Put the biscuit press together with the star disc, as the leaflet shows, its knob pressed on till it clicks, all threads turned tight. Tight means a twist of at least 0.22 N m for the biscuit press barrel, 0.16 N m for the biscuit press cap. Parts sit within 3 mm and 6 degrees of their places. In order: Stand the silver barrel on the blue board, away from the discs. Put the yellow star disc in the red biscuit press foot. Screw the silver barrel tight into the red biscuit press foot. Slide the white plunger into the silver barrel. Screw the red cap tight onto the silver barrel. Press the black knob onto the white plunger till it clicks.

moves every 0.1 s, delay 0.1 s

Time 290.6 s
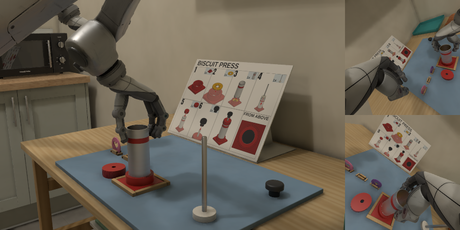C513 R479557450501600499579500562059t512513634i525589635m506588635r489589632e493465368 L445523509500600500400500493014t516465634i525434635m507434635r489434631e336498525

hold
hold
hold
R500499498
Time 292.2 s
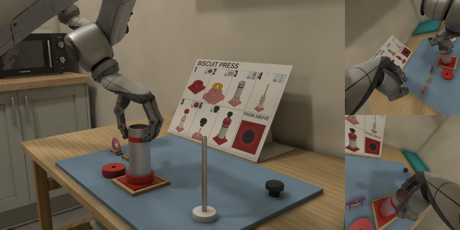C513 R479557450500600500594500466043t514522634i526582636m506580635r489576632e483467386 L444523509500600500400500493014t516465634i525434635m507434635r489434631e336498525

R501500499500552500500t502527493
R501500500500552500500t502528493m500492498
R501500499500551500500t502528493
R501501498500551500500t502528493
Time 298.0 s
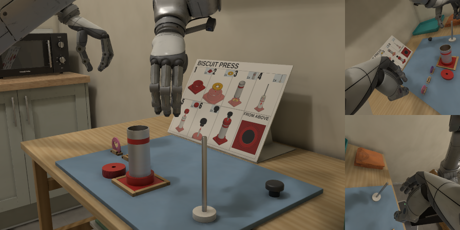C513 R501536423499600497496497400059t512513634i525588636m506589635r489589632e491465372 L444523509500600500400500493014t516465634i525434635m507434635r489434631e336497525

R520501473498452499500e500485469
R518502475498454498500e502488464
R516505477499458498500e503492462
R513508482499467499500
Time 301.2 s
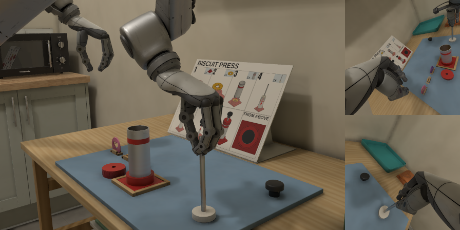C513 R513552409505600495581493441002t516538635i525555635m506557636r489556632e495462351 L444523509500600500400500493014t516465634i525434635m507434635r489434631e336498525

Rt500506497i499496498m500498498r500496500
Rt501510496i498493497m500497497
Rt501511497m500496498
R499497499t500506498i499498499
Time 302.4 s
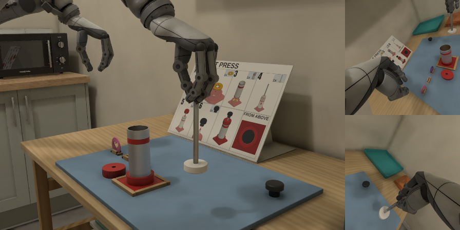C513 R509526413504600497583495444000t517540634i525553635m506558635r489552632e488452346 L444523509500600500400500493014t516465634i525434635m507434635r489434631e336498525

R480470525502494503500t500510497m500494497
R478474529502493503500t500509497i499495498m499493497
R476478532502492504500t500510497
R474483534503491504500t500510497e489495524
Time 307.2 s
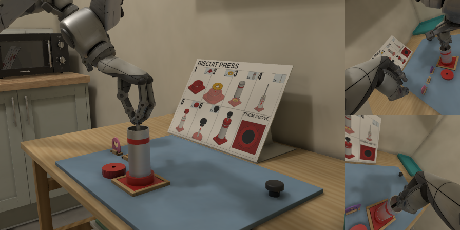C513 R479548450506600498596493472000t517540634i524550634m506557635r489552632e476458386 L444523509500600500400500493014t516465634i525434635m507434635r489434631e336497525

Rt496510497
Rt496510497
Rt497508498m500495498
Rt499503499i500501500m500498499
R500500498t500499500m500501500
R500499498r500501500
R500496498i500502501m500501500r500502500
R500485499t500500499i501504502m500501500
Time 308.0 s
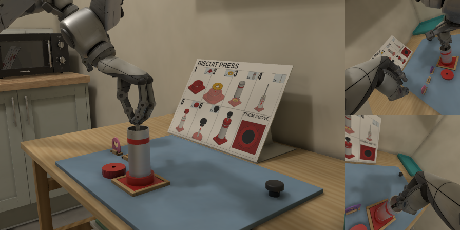C513 R479548450506600498596494472000t516537635i524548633m506558635r489552632e476458386 L444523509500600500400500493014t516465634i525434635m507434635r489434631e336498525

R498474500500498500500t500499500i501506502m500503500r500504500
R490468505500487500500t499494499i501512502m500508499r500508500
R482471512500473501500t498491500i500514501m500511500r500513500
R476489519500462503500t498489500i500516500m500512500r500516500e503495488
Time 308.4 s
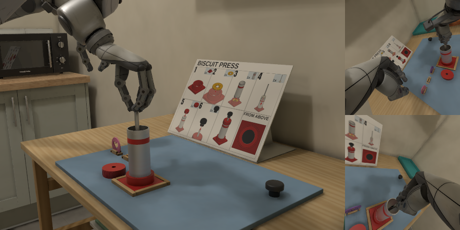C513 R478539451506600498598494480005t516535634i524552635m506562635r489556631e475454383 L445523509500600500400500493014t516465634i525434635m507434635r489434631e336497525

R472511523500456504500t498489500i501520500m500511500r500516500
R473531522500457503500t498489500i501518500m500510500r500513500
R477545519500463503500t498489500i501516500m500510500r500513500
R481554514500472503500t498489500i500512499m500511500r500512500
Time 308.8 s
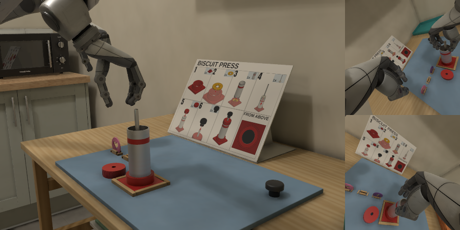C513 R467541461503600499593497538037t514522634i525575636m506576635r489576632e478456380 L444523509500600500400500493014t516465634i525434635m507434635r489434631e336498525

R487556509500481502500t498489500i500511500m500511500r500512500
R492555504501489501500t498489500i500511500m500511500r500511500e507529522
R496550500501495501500t498489500i500511500m500511500r500511500
R498539499t498489500i500511500m500511500r500511500
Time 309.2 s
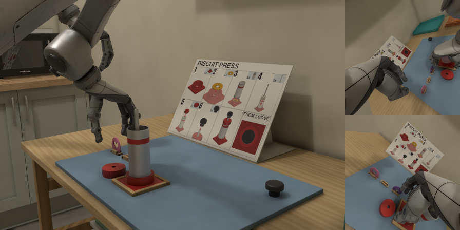C513 R461564466501600499576500564065t512508634i525590636m506590635r489591632e483468388 L445523509500600500400500493014t516465634i525434635m507434635r489434631e336498525

R500527498t499492500i500509500m500509500r500509500
R500514498
Rt500500499
Rt500502500
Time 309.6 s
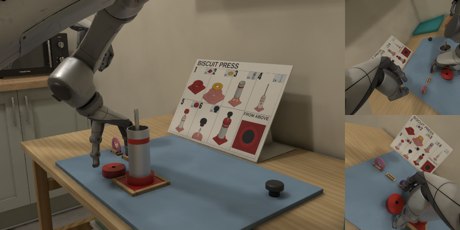C513 R461577466500600499576500565088t510497634i525602636m507602635r489602632e484475393 L445523509500600500400500493014t516465634i525434635m507434635r489434631e336498525

Rt500503500
R500500499t500501500m500498500r500499500
R500505499t501504500i500496500m500495500r500496500
R499511499t501507500i500493500m500491500r500492500
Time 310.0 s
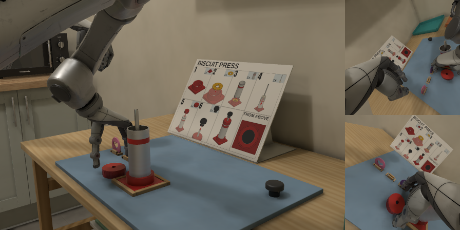C513 R461577466500600500576500565086t510500634i525602636m507601635r489602632e484475393 L444523509500600500400500493014t516465634i525434635m507434635r489434631e336498525

R499513499t502509500i500490500m500490500r500490500
R499513499t502510500i500489500m500489500r500489500
R500510499t502511500i500490500m500489500r500489500
R500506499t502510500i500490500m500489500r500489500
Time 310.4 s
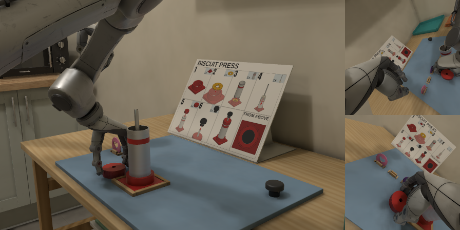C513 R460583466500600499576501565063t512510634i525590636m506589635r489590632e484479395 L444523509500600500400500493014t516465634i525434635m507434635r489434631e336498525

Rt502510500i500494500m500495500r500495500
Rt500498500i500499500m500501500r500495500
Rt500509499i499495499m500498499
Rt501520497i499489498m500493498
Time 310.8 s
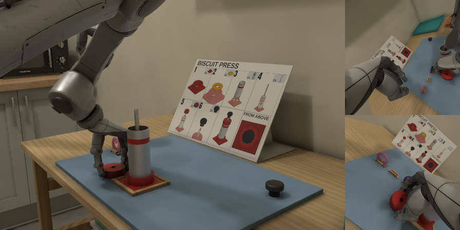C513 R460584466500600500576500565055t513514634i525585636m506585635r489582632e484480396 L444523509500600500400500493014t516465634i525434635m507434635r489434631e336498525

Rt502530494i499484497m500491498
Rt502528494m500491498
R500494498t502529494i498482497m500489498r500497500
R500482499t502528494m500488498
R500467499t502528494
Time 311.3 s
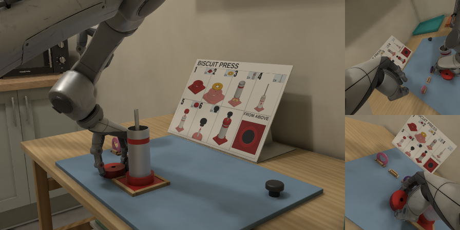C513 R461582466500600499576501565050t513517634i525584635m507583635r489579632e484478395 L444523509500600500400500493014t516465634i525434635m507434635r489434631e336498525

R500454498t502529494m500489498
R502447495t502529494e498471477
R505445493500499500500t502529494e499471473
R509446491t502529494
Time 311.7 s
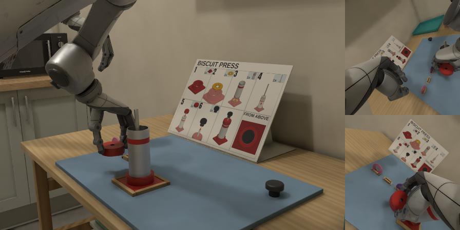C513 R461566465500600500576500565050t513516634i525583636m507583636r489577632e484469388 L444523509500600500400500493014t516465634i525434635m507434635r489434631e336497525

R513448487500499500500t502529494
R518451482500499500500t502529493
R523455478500498500500t502529493
R527465475500497500500t502529493
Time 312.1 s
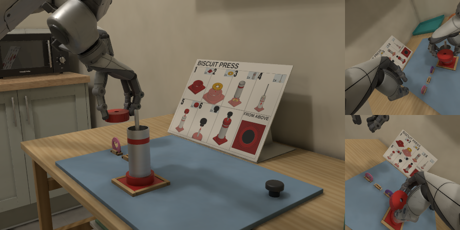C513 R467544460500600500575500567050t513516634i525583636m507583636r489577632e486459372 L444523509500600500400500493014t516465634i525434635m507434635r489434631e336497525

R529480472t502529494e514500459
R523496477499498500500t502529494m500489497e511504472
R512509488t502529494e507506490
R503513497t502529494
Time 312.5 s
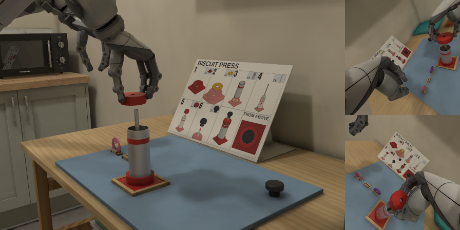C513 R478534450500600500572500569050t513517634i525583636m507583636r489577632e491457355 L445523509500600500400500493014t516465634i525434635m507434635r489434631e336498525

R499508500t502529494
Rt502529494
R499500498t502529494
Rt502529494
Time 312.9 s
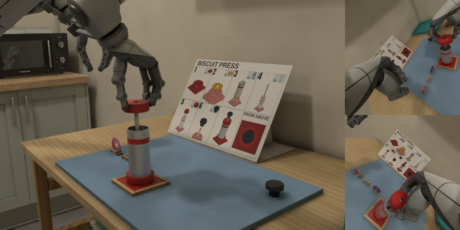C513 R478538450501600499572500570050t513517634i525583636m507583636r489577632e492459356 L444523509500600500400500493014t516465634i525434635m507434635r489434631e336498525

Rt502529494
Rt502529494
Rt502529494
Rt502529494
Rt502529494
Rt502529494
Rt502529494
Rt501529494
Rt501529494
Rt501529494
R499501498t501529494
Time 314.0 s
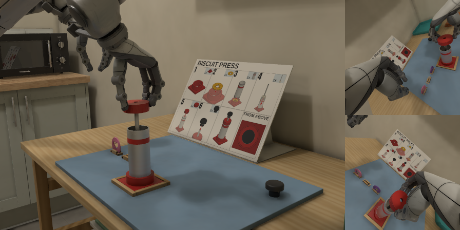C513 R478538450501600499572500569050t513517634i525583636m507583636r489577632e492459356 L444523509500600500400500493014t516465634i525434635m507434635r489434631e336498525

R499504498t501529494
R499506498t501529494
R500506499t501529494
R500505499t501529494
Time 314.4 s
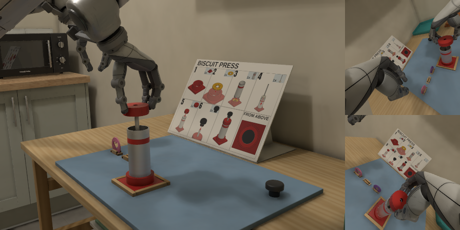C513 R478541449501600499572500570050t513517634i525583636m507583636r489577632e492459356 L444523509500600500400500493014t516465634i525434635m507434635r489434631e336498525

R500504499t501529494
R500502498t501529494
Rt501529494
Rt501529494
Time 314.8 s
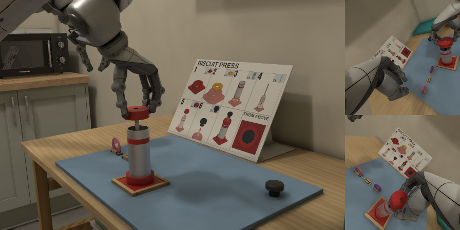C513 R478542449501600499572500569050t513517634i525583636m507583636r489577632e493460357 L444523509500600500400500493014t516465634i525434635m507434635r489434631e336498525

Rt501529494
R500500499t501529494
R500506500t501529494
R501513501t501529494
R501516501t501529494
R501515500t501529494
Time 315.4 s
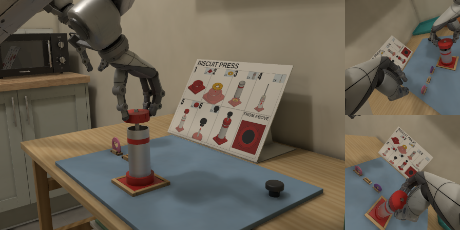C513 R479545450501600499572500570050t513517634i525583636m507583636r489577632e493461358 L444523509500600500400500493014t516465634i525434635m507434635r489434631e336498525

R500511498t501529493
R499507498t501529493
R499503498501501500500t501529494
R500500499501503500500t501529494
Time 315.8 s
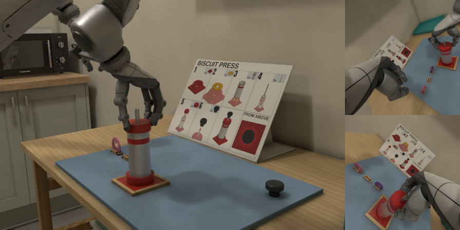C513 R479550450501600499572500569050t513517634i525583636m507583636r489577632e494464360 L444523509500600500400500493014t516465634i525434635m507434635r489434631e336498525

R500500499500509500500t501529494
R500500499500518500500t501529494e489494518
R499500499500534500500t501529494
R500500498500547500500t501529494
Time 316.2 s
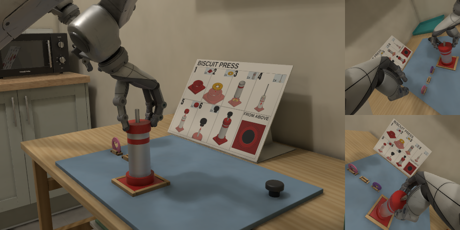C513 R479550450500600500581500559050t513517634i525583636m507583636r489577632e492462364 L444523509500600500400500493014t516465634i525434635m507434635r489434631e336498525

R499500498500553499500t501529494e474498547
R499500498500555499500t501529494
R499500498499556499500t501529494
R499501498499555500500t501529494e486515537
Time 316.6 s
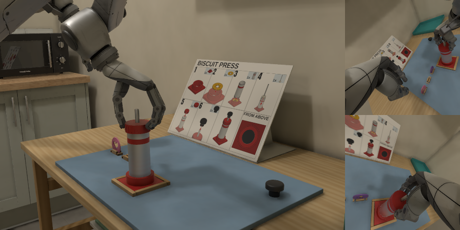C513 R479550450499600500599501489050t513517634i525583636m507583636r489577632e482461381 L444523509500600500400500493014t516465634i525434635m507434635r489434631e336498525

R499500498500556500500t501529494
R499500498500555500500t501529494
R499501498499555500500t501529494
R499500498499555500500t501529494
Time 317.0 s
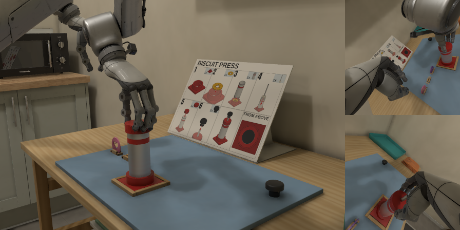C513 R479551450499600500560501420050t513517634i525583636m507583636r489577632e479468393 L444523509500600500400500493014t516465634i525434635m507434635r489434631e336497525

R499500498500555500500t501529494e509523507
R499501499500555500500t501529494
R498500499500555500500t501529494
R499501498500555501500t501529494e521514486
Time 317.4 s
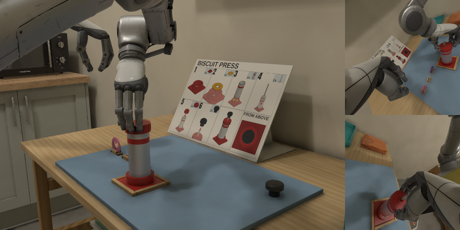C513 R479551450500600500483500401050t513517634i525583636m507583636r489577632e483477396 L444523509500600500400500493014t516465634i525434635m507434635r489434631e336498525

R499501498500555501500t501529494
R499501499501555501500t501529494
R499501499501555501500t501529494e522498465
R500500499501556501500t501529494
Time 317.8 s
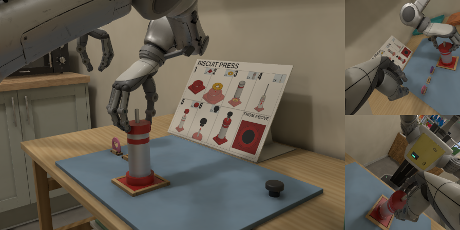C513 R478551450501600500417501444050t513517634i525583636m507583636r489577632e492479386 L445523509500600500400500493014t516465634i525434635m507434635r489434631e336497525

R500500499501556501500t501529494
R500500499501555501500t501529494e511486455
R500501499501555501500t501529493
R500500499501552501500t501529494
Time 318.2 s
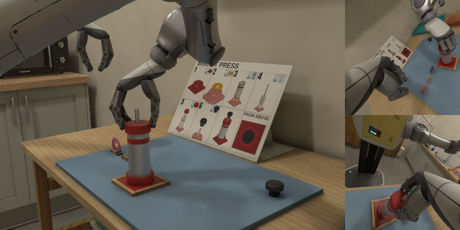C513 R478551450501600500402501522050t513517634i525583636m507583635r489577632e498473368 L444523509500600500400500493014t516465634i525434635m507434635r489434631e336497525

R500500499502533501500t501529494
Rt500529494
R499500499501502500500t500529493i498484497
Rt500529494
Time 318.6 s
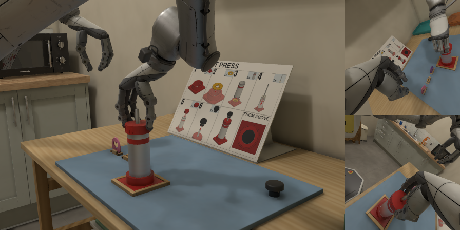C513 R478551450501600500425500566050t513517634i525583636m507583635r489577632e498467357 L444523509500600500400500493014t516465634i525434635m507434635r489434631e336498525

Rt500529494
R499499499500500500500t500529494
Rt500529494
Rt500529494
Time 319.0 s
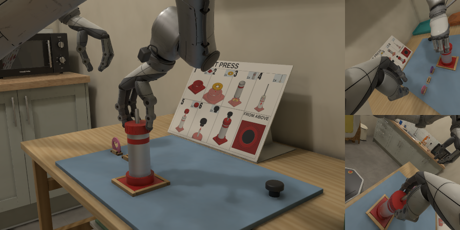C513 R478551450501600499425501566050t513517634i525583636m507583635r489577632e497467357 L445523509500600500400500493014t516465634i525434635m507434635r489434631e336498525

Rt500529493
Rt500529493
Rt500529494
Rt500529494
Rt500529494
Rt500528494
R500500499500499500500t500513498i499493499m500495499
R500500498501497501500t500499500i500501500m500500501
R499500498501493501500m500501500r500501500
